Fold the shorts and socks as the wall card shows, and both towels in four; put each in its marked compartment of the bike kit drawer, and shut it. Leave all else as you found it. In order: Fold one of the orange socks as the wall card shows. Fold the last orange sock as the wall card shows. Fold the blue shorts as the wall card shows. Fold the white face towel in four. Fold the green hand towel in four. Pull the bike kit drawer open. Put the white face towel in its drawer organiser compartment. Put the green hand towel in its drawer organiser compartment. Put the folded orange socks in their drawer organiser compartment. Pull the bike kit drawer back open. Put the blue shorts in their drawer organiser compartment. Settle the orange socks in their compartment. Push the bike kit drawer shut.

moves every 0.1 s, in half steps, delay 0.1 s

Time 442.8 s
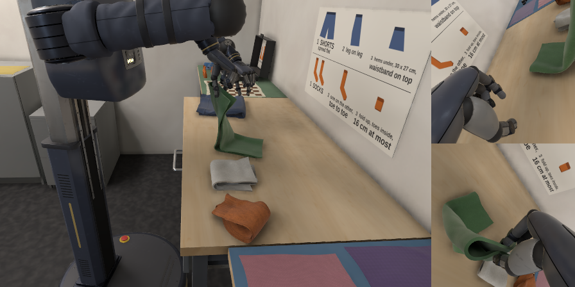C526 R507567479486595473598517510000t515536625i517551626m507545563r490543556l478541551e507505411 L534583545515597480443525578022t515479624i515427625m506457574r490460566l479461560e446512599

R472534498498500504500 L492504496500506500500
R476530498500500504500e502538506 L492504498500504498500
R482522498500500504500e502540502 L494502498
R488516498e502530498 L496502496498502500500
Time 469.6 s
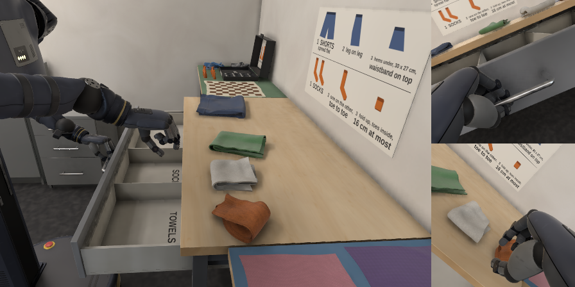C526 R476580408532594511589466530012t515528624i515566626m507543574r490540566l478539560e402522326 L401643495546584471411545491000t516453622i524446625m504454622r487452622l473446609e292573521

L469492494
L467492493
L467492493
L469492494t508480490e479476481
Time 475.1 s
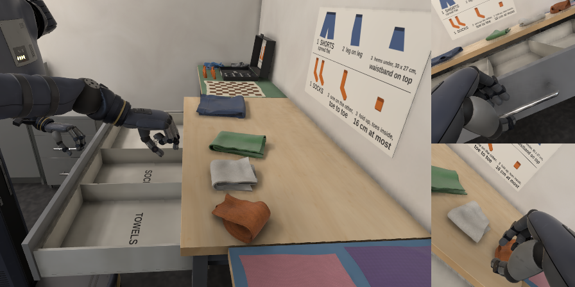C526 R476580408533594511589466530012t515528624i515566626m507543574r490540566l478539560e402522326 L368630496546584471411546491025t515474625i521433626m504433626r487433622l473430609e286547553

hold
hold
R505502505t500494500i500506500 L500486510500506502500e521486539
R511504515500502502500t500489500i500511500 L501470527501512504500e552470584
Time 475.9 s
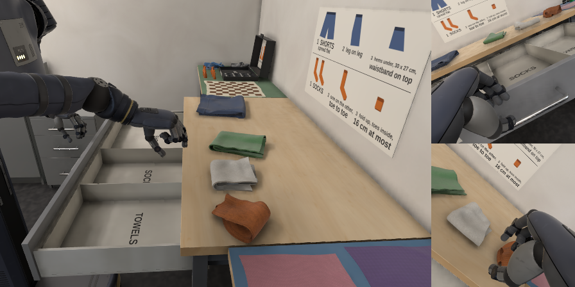C526 R480581412532594510590467527028t515517624i515577626m507543574r490540566l478539560e408523330 L367620505538586466409541501025t515474625i521433626m504433626r487433622l473430609e306537577

R526512524500508502500 L512450541502526509500e676420567
R525514526500506502500 L517456538505524507500e664428538
R523514525500506502500 L527462538509524504500
R524514523500508500500 L537466538512526500500e607418498
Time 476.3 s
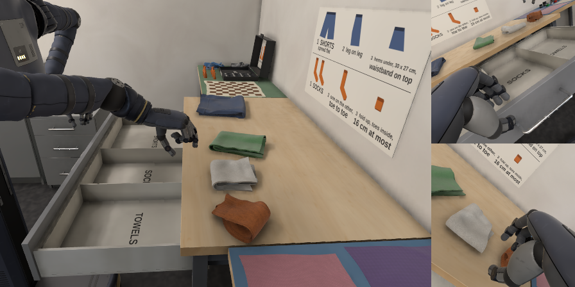C526 R486584418531595508592468522029t515517624i515577626m507543574r490540566l478539560e416525336 L370610514525589461408534519025t515474625i521433626m504433626r487433622l473430609e344519593

R524514523500506500500 L552470537515526497500e572414488
R522514523500506502500 L564470536517526495500e561412480
R522516521500506502500 L571474533517526497500
R524518521500506502500e528506534 L579476531516524499500
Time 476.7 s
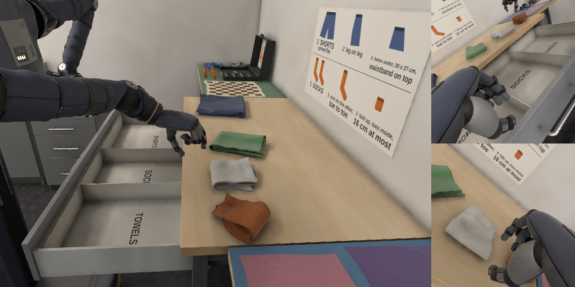C526 R491587423530595506594470518029t515517624i515577626m507543574r490540566l478539560e423528343 L380603523519593467414532541025t515474625i521433626m504433626r487433622l473430609e364500591

R526520522500506502500e528502534 L581476523516524499500
R524520521500506502500e524510533 L578478516515526497500
R523522519500506502500e520512531 L574480509511526496500
R523522519500506502500e520514533 L571482502507528495500
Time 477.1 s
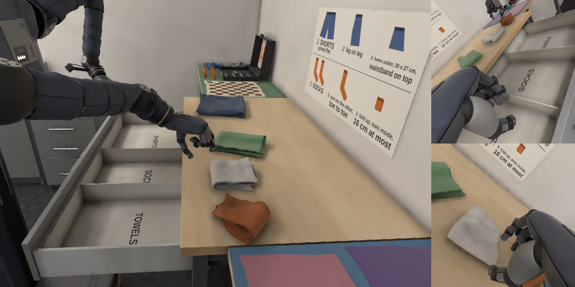C526 R496592428528596504595472514029t515517624i515577626m507543574r490540566l478539560e428529350 L398598528514596475424526560025t515474625i521433626m504433626r487433622l473430609e375485583

R523524519500506502500 L570484498506528493500e532478476
R523524519500506502500 L573484495504528493500e517488487
R521522517500506502500 L569486492504526493500e512496492
R518520514500506500500 L562488488503524495500e516502493
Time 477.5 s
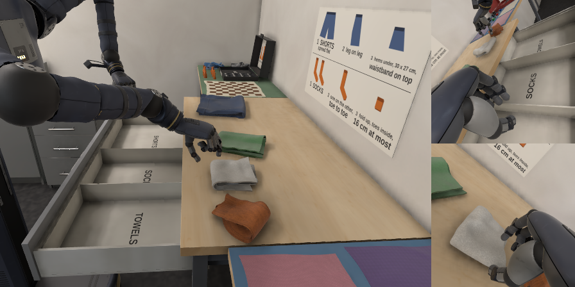C526 R502597432526596503596473509029t515517624i515577626m507543574r490540566l478539560e433533359 L415594528513596477442526577025t515474625i521433626m504433626r487433622l473430609e383479577

R514518511500504500500 L548492487503518496500e515504495
R511512506 L535494489503514496500e511504498
R505506503500502500500 L518496493
R500502502 L505498497
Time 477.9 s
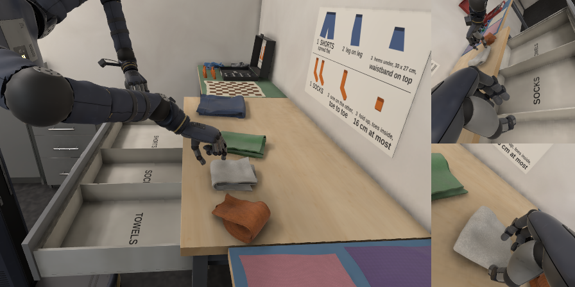C526 R505601434526597502596474506029t515517624i515577626m507543574r490540566l478539560e434535362 L424592525512597477453526584025t515474625i521433626m504433626r487433622l473430609e386480576

hold
hold
hold
hold
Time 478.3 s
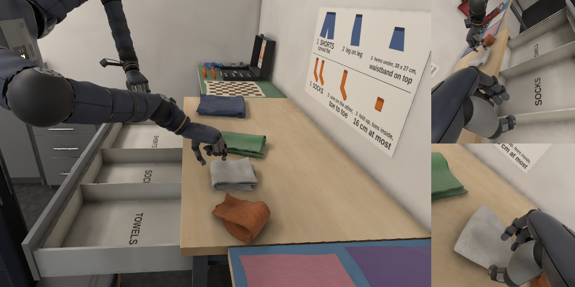C526 R505601434526597502596474506029t515517624i515577626m507543574r490540566l478539560e435535362 L425592525512597477454526585025t515474625i521433626m504433626r487433622l473430609e386480576

hold
R502498498
hold
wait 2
R500506500
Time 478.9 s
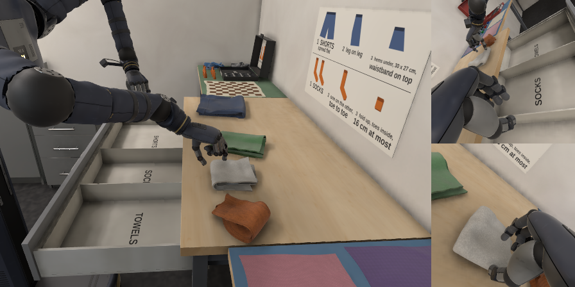C526 R505601434526597502596474506029t515517624i515577626m507543574r490540566l478539560e435535362 L425592525512597477454526585025t515474625i521433626m504433626r487433622l473430609e386480576

R502514500
R504522501
R506526501
R506530499
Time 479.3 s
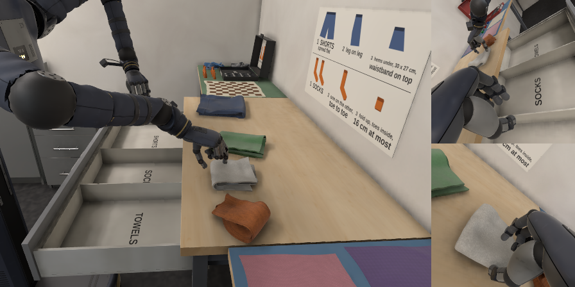C526 R506604434526597502596474506029t515517624i515577626m507543574r490540566l478539560e435537363 L425592525512597477454526585025t515474625i521433626m504433626r487433622l473430609e386480576

R506530499
R506526501 L500500500
R504522501
R504518499
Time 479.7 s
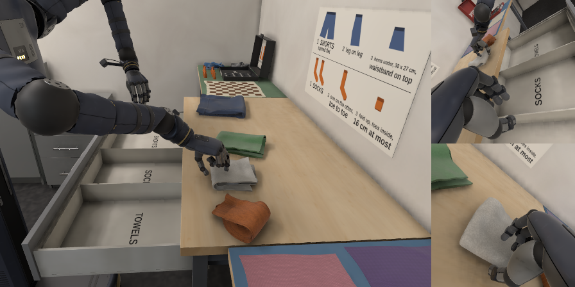C526 R507610434526597502596474506029t515517624i515577626m507543574r490540566l478539560e434540365 L425592525512597477454526585025t515474625i521433626m504433626r487433622l473430609e386480576

R502514500
R502506500
hold
hold
